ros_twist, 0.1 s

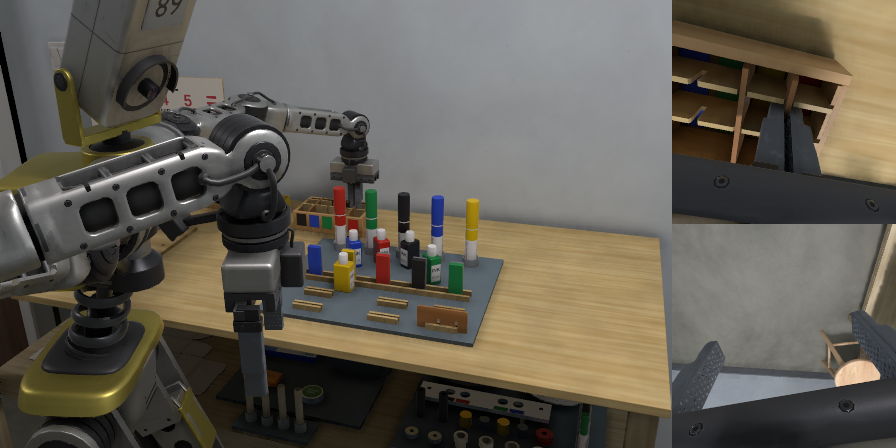R 301 -364 1127, 0 0 -100, 0 100 0, 110. L 355 678 873, 0 0 -100, 95 -31 0, 3. Base. Camera 423 -987 1524, -7 92 -38, 100 6 -4

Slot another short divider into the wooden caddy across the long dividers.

right_twist: {linear: {x: 0.000, y: 0.000, z: 0.000}, angular: {x: 0.00, y: 0.00, z: 0.00}}
right_gripper: {position: 0.110}
left_twist: {linear: {x: 0.002, y: -0.001, z: -0.004}, angular: {x: 0.00, y: 0.00, z: 0.00}}
left_gripper: {position: 0.013}
cmd_vel: {linear: {x: 0.000, y: 0.000}, angular: {z: 0.00}}
